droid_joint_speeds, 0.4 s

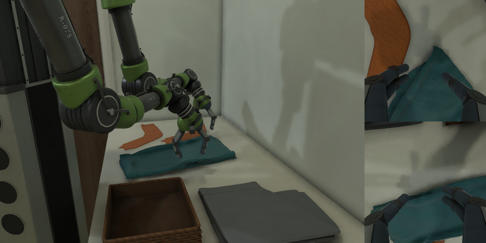R joints -71 14 79 -34 -67 -118, 305 257 83, 1 6 -100, -96 -28 -2, 66, tips 0 -42 146, 12 41 146, -12 41 147. L joints 66 8 85 43 -92 86, 333 592 77, 7 3 -100, 88 -47 5, 65, tips 0 42 145, 12 -40 146, -12 -40 146. Torso joints 723. Base. Camera 401 -654 469, -13 95 -28, 99 13 -3

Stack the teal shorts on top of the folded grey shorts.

[0.02, 0.14, -0.21, 0.04, 0.09, -0.09, 0.46, 0.000, -0.003, 0.000, 0.000, 0.006, 0.000, 0.000, 0.002, 0.000, 0.03, -0.31, 0.35, -0.10, 0.36, 0.56, 0.46, 0.000, 0.002, 0.000, 0.000, -0.005, 0.000, 0.000, -0.004, 0.000, 0.000, 0.000, 0.000, 0.000]
